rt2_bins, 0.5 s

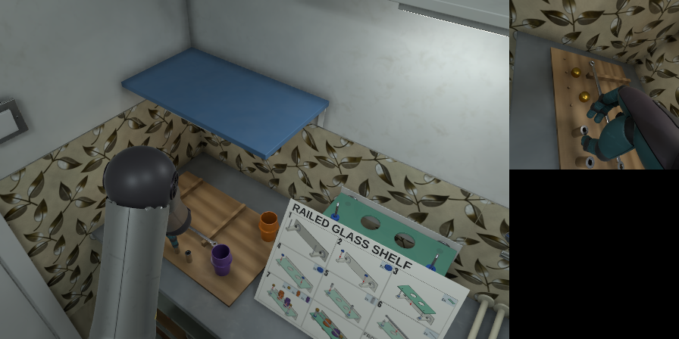R 445 301 935, 0 0 -100, 62 78 0, 28, tips 15 25 124, 23 68 126, 6 68 125, -10 40 66, -22 39 59. Base. Camera 24 -288 1834, 59 44 -68, 60 -80 0

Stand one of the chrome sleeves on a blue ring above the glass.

0 127 127 102 128 128 128 181 128 128 128 128 128 128 128 128 128 128 128 128 128 128 128 128 128 128
